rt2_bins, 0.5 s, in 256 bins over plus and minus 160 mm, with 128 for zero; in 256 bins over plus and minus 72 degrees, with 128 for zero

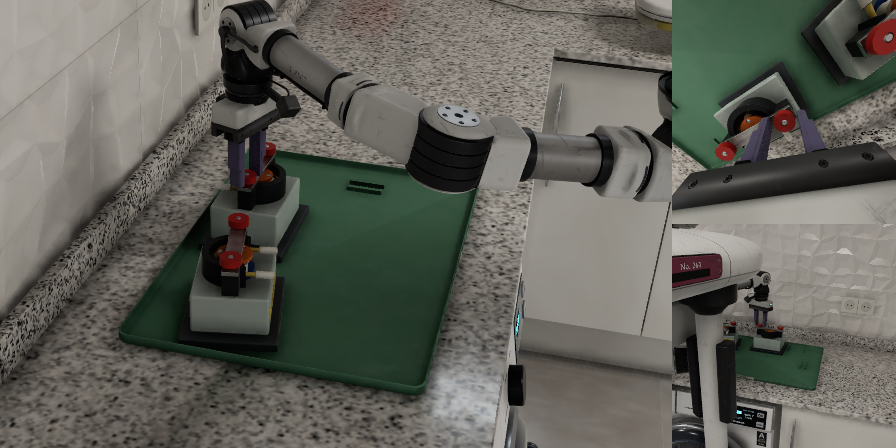R 850 75 1030, 0 0 -100, 19 98 0, 37. Base. Camera 255 1425 1762, 28 -83 -48, -94 -34 5

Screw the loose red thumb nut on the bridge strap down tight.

0 128 129 128 128 129 210 169 128 128 128
